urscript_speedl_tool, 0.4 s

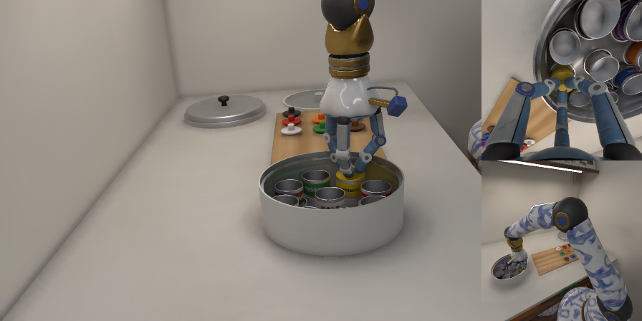R 144 327 757, 0 100 0, -100 0 -8, 8, tips 0 -10 145, 11 7 145, -11 7 146. Base. Camera 388, -4 37 93, 99 10 0

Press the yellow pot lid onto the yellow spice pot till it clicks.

speedl(in_tool([-0.003, 0.003, -0.053, 0.00, 0.00, 0.00]), a=5)
rq_move(255)
set_thumb([0.000, 0.000, 0.000])
set_index([0.000, 0.000, 0.000])
set_middle([0.000, 0.000, 0.000])
set_base([0.000, 0.000, 0.000])
